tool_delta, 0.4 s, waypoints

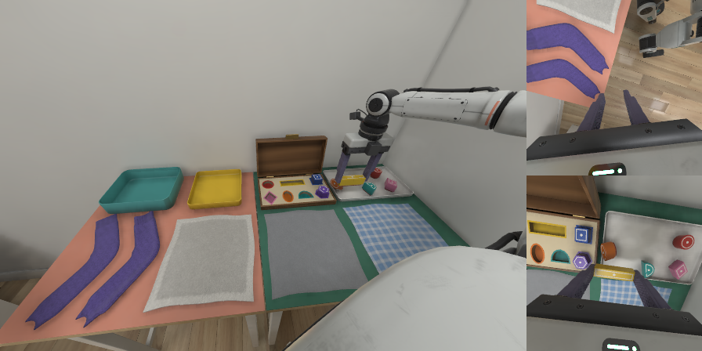R 316 405 479, 0 100 0, 100 0 9, 89. L -427 339 44, 0 100 0, 52 0 -86, 44. Base. Head -31 39. Camera 1274, 0 64 77, 100 0 0

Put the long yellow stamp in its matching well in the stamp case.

R553354497500500500490 L500500500 B500500500
